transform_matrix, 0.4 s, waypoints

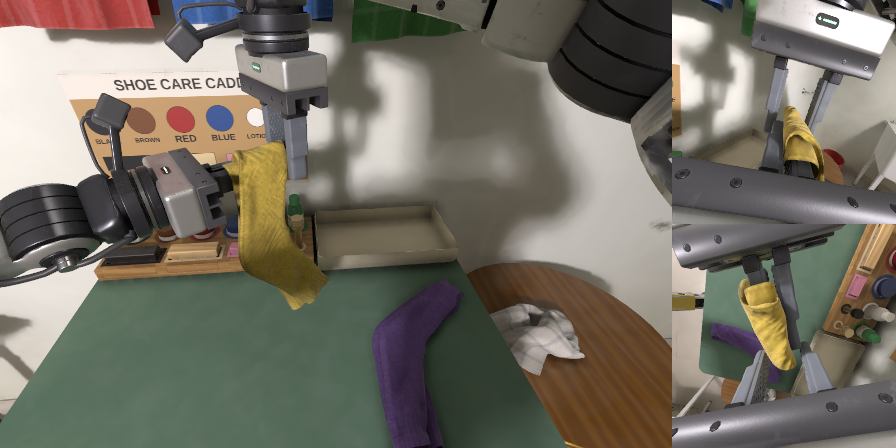R 493 -5 1096, 0 0 -100, 89 46 0, 36. L 488 19 1095, 46 -89 0, -89 -46 3, 4. Base. Head -8 36. Camera 127 -12 1265, 80 -11 -59, -14 -99 0
right matrix: -0.464 0.886 0.001 0.493 0.886 0.464 0.001 -0.005 0.001 0.001 -1.000 1.096; gripper: 0.036
left matrix: 0.021 -0.887 0.461 0.488 0.014 -0.461 -0.887 0.019 1.000 0.025 0.003 1.095; gripper: 0.004
base: 0.000 0.000 0.000
head: -0.141 0.629

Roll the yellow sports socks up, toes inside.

right matrix: -0.464 0.886 0.000 0.493 0.886 0.464 0.002 -0.005 0.001 0.001 -1.000 1.096; gripper: 0.029
left matrix: 0.020 -0.887 0.461 0.488 0.014 -0.461 -0.887 0.019 1.000 0.024 0.003 1.095
head: -0.142 0.631
